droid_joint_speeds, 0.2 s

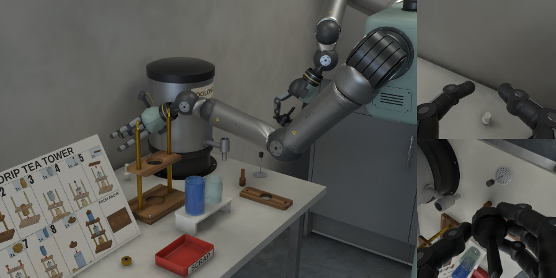R joints 108 27 -114 140 -63 -32 -3, 424 -51 975, 44 24 -86, -81 -30 -50, 36, tips 0 -24 145, 23 20 146, 0 29 147, -23 16 145. L joints 34 -2 -12 69 32 -43 87, 832 248 936, 82 27 -50, 32 -95 0, 26, tips 0 23 145, 23 -102 130, 0 -21 147, -23 -102 130. Torso joints 760. Base. Camera -279 1543 1594, 49 -79 -37, -85 -53 1

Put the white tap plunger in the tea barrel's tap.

[0.00, 0.00, 0.00, 0.00, 0.00, 0.00, 0.00, 0.83, 0.000, 0.000, 0.000, 0.000, 0.000, 0.000, 0.000, 0.000, 0.000, 0.000, 0.000, 0.000, 0.08, -0.08, 0.12, -0.48, -0.16, 0.18, 0.11, 0.79, 0.000, 0.000, 0.000, 0.000, 0.000, 0.000, 0.000, 0.000, 0.000, 0.000, 0.000, 0.000, 0.000, 0.000, 0.000, 0.00]
